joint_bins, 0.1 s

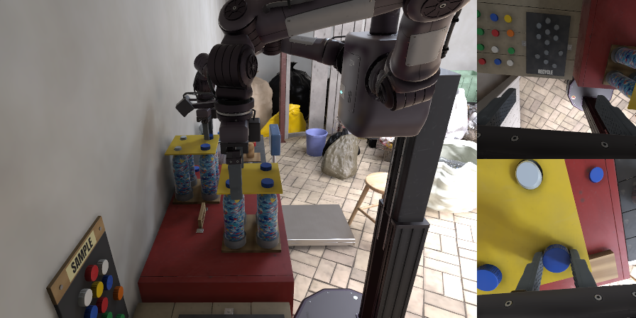R joints 103 28 -118 65 -74 20 140, 603 -238 1138, 0 0 -100, -22 -98 0, 36. L joints -17 135 12 97 -71 41 116, 454 429 1309, 0 0 -100, 0 -100 0, 110. Torso joints 929. Base. Camera 423 964 1602, 5 -90 -43, -100 -3 -4

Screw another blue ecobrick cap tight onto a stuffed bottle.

128 128 128 128 128 128 129 51 128 128 128 128 128 128 128 255 128 128 128 128
